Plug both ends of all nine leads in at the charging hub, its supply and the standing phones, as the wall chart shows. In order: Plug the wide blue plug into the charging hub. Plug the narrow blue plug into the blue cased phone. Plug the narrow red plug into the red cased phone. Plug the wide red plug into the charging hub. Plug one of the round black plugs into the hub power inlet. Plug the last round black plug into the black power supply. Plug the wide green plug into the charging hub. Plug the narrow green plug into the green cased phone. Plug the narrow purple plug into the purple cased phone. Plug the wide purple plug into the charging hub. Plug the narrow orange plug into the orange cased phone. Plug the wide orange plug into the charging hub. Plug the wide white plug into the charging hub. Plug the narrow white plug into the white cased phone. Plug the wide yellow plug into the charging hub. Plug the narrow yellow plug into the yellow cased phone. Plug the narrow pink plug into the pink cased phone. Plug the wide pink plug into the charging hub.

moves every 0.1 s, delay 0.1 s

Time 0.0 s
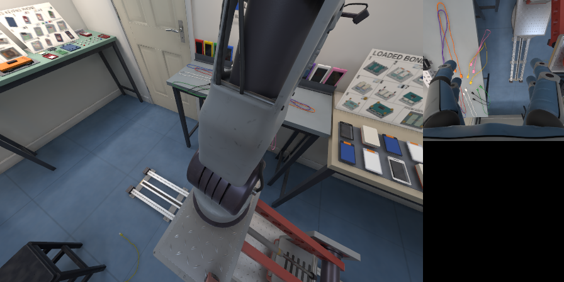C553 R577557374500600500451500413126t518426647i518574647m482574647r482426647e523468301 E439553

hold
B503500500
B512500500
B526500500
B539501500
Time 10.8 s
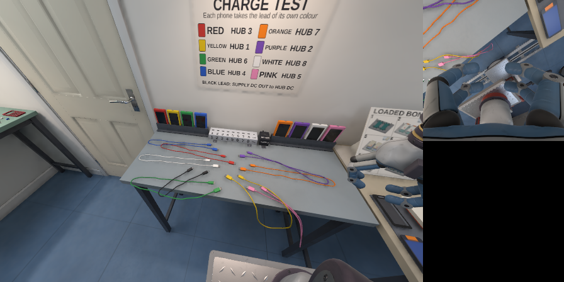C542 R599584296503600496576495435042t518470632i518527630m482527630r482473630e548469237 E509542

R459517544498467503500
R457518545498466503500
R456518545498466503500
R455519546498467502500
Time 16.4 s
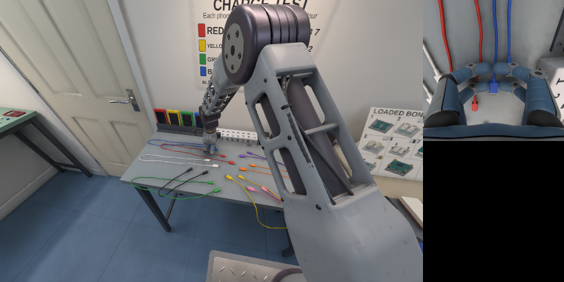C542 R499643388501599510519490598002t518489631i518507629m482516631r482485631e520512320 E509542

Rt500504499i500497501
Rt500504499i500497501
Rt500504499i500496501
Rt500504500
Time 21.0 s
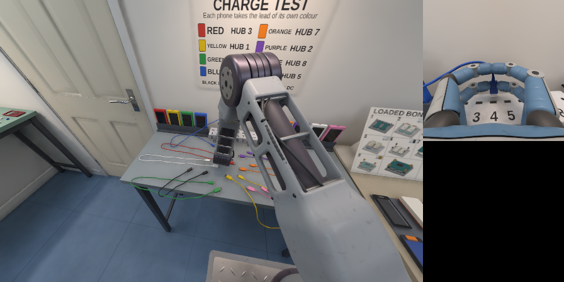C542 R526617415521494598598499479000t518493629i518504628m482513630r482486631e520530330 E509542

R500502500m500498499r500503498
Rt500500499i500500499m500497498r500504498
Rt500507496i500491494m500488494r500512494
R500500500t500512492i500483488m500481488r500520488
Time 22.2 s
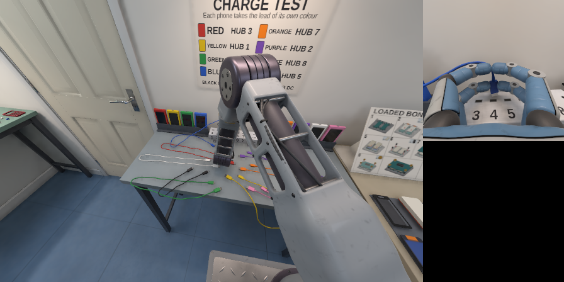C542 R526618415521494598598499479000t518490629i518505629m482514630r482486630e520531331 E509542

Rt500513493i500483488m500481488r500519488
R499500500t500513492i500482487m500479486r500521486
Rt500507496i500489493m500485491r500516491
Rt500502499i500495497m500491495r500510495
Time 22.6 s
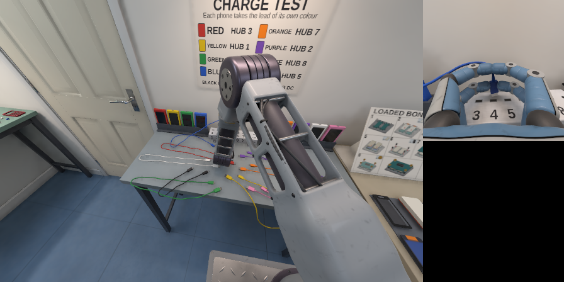C542 R526618415521494598598499479000t519493628i518504628m482514630r482486630e520531331 E509542

Rt500497501i500501501m500497499r500503498
Rt500497501i500502501r500503498
hold
R499501500500505501500i500500499r500504498
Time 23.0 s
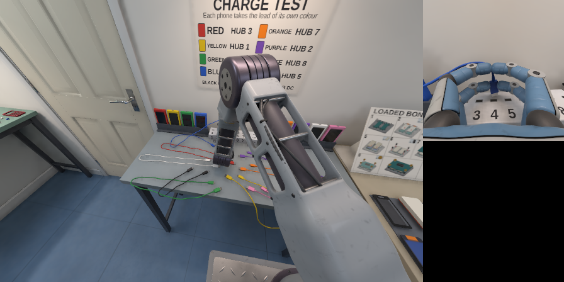C542 R526618415521494598598499479000t519490629i518505629m482514630r482486630e520531331 E509542

R499502499500511502500t500507496i500491494m500488493r500512493
R497503499501515502500t500512493i500483489m500481488r500519488
R498503499500516502500t500513492i500483488m500479486r500521486
R498505499500512501500t500507496i500489493m500485491r500516491
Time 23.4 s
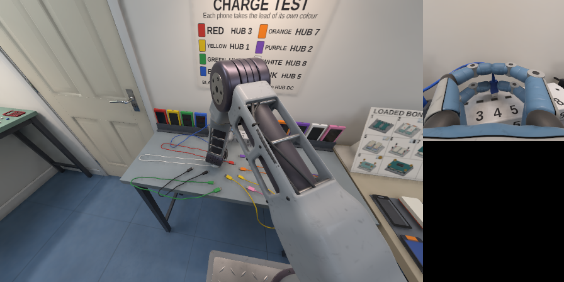C542 R526619415536494593593502464000t519493628i518504628m482514630r482486630e515532330 E509542

R499505499t500502499i500495497m500491495r500509495
R500506500t500498502i500501501m500497499r500503499
R500505500t500497501i500502501
R500506500
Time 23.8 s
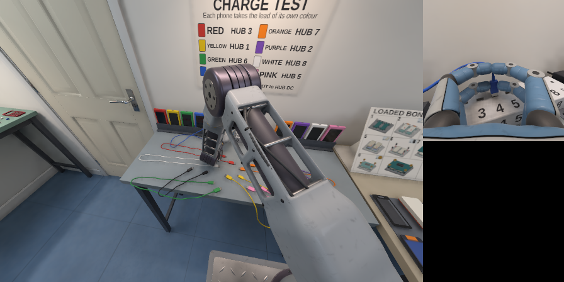C542 R526620414543494590590502457000t519491629i518504628m482514631r482487630e511535329 E509542

R500507500t500500499i500500499m500497498
R500507500t500507496i500491494m500488493r500512493
R500507500t500513492i500483488m500481487r500519488
R500507500t500513492i500483488m500479486r500520486
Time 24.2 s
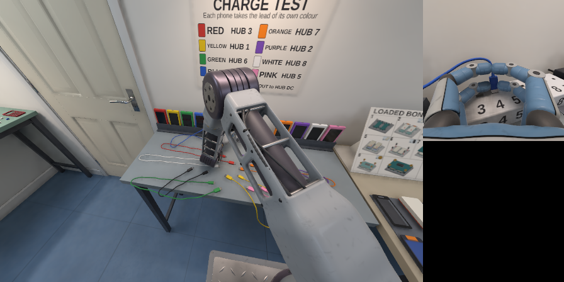C542 R526623415543494590590502457000t519492628i518504627m482514631r482487630e510537330 E509542

R500508500t500507496i500489493m500484490r500515491
R500510499t499502499i500495497m500490494r500509495
R500511499t499498501i500501501m500497498r500502499
R500509500t500497501i500502501
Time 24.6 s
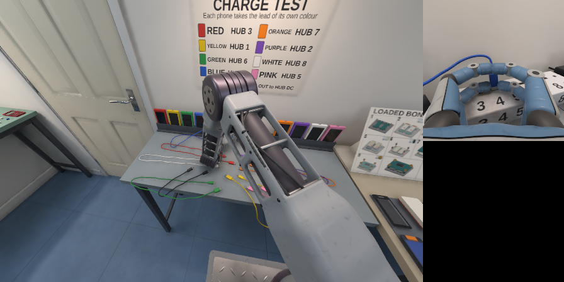C542 R526625414543494590590502457000t519493628i518504628m482514631r482487630e510539331 E509542

hold
hold
Rt500505497i500493496m500490495r500509496
Rt500511493i500485490m500482489r500516490
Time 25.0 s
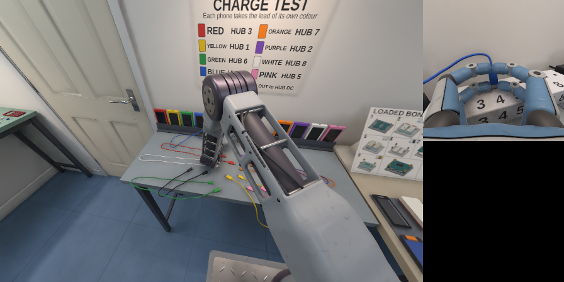C542 R526625415543495590590502457000t519490629i518506629m482514631r482487630e510539331 E509542

Rt500514492i500481487m500478486r500520487
Rt500508496i500488493m500483490r500515491
Rt500503499i500494497m500489494r500510495
R501504500t500499501i500499500m500495498r500504499
R501502500t500497501i500502501m500497498r500502499
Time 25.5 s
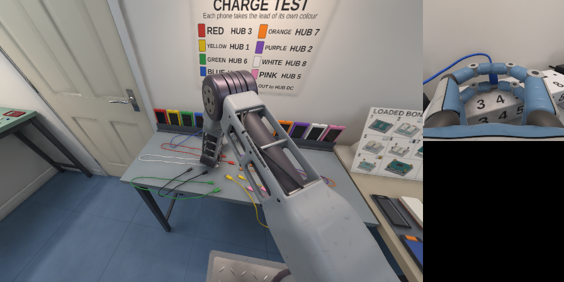C542 R526625415543495590590502457000t519493628i518504628m482514631r482487630e510539331 E509542

R500498500r500502499
R500493500
R500489499498499499500t500504498i500496497m500493496r500506497
R500489497491496499500t500510494i500487491m500485491r500514492
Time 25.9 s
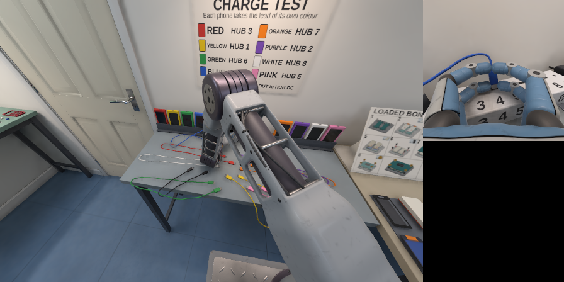C542 R526624414543495590590502457000t519490629i518506629m482514631r482487630e510536330 E509542

R500486494483492498500t500514491i500481486m500478486r500521487
R500482490476488497500t500510494i500485490m500481488r500518489
R500477486472485496500t499505497i500491494m500487492r500512493
R500476483472482495500t499500500i500497499m500493496r500506497
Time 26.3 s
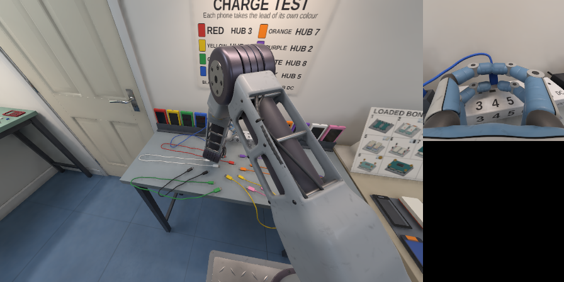C542 R525619412534513593594491467000t519493628i518504628m482514631r482487630e515522325 E509542

R501478482473481494500t500497501i500502501m500497498r500502499
R502483480473480493500
R502490479474479492500
R502498478475478491500t500503498i500497498m500493496r500506497
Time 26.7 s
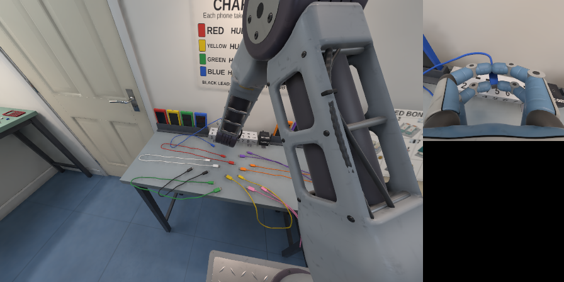C542 R525612405513546588597476498000t519490629i518505629m482514631r482487630e528499310 E509542

R502506480476478490500t500509495i500488492m500485492r500514492
R501512480476477490500t500513491i500482486m500479486r500521486
R501519482476477490500t500509494i500486490m500482489r500518489
R501524483476477489500t499504497i500492495m500487493r500513493
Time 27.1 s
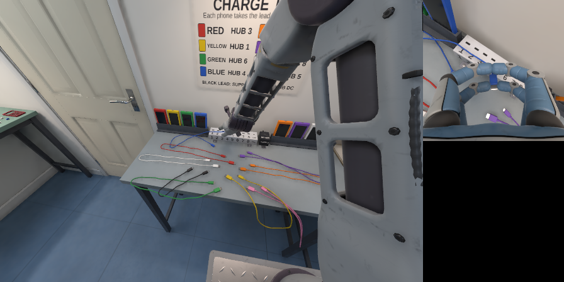C542 R525614395497572569588469537000t519493628i518504628m482514630r482487630e537490301 E509542

R500528485477477489500t499500500i500498499m500493497r500507497
R500530486477477490500t500497502i500503502m500498499r500502499
R499531488477476490500
R498531490478476490500i500502501
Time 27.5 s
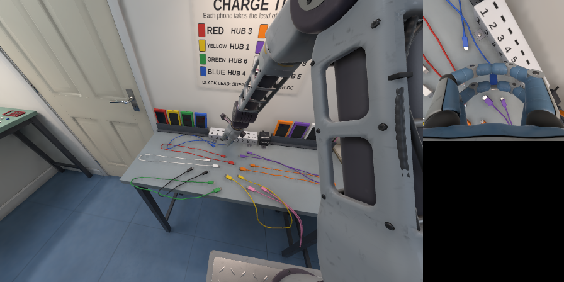C542 R525626388491591540566475571000t518491629i518504628m482513630r482487630e539494306 E509542

R498527492480477491500t500503498i500496497m500494496r500507496
R499522494482479492500t500509494i500487491m500486491r500515491
R499516497485483493500t500514491i500481486m500479486r500521486
R499511498489487495500t500510494i500485490m500482489r500518488
